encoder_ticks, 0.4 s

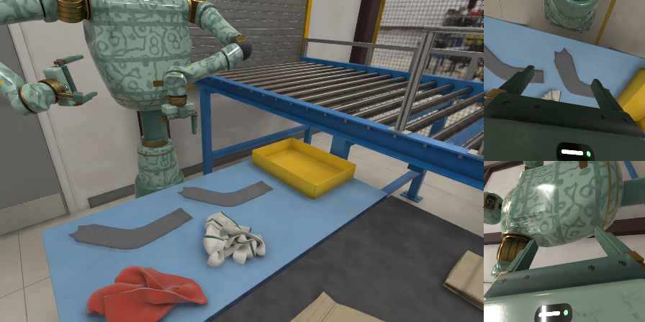R joints 50 79 -93 108 -55 113 -79, 158 -259 473, -58 80 13, -1 15 -99, 110. L joints 66 11 -109 102 87 -88 125, 285 -1 252, 0 0 -100, 0 100 0, 110. Torso joints 609. Base. Camera 1200 -436 655, -69 56 -46, 62 78 3
2616,2946,985,3281,1422,3338,1150,110,2800,2170,811,3203,3033,1047,3469,110,609,0,0,2048

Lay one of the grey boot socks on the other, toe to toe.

2862,2979,877,3338,1165,3289,975,110,2801,2170,811,3205,3034,1046,3470,110,608,0,0,2048
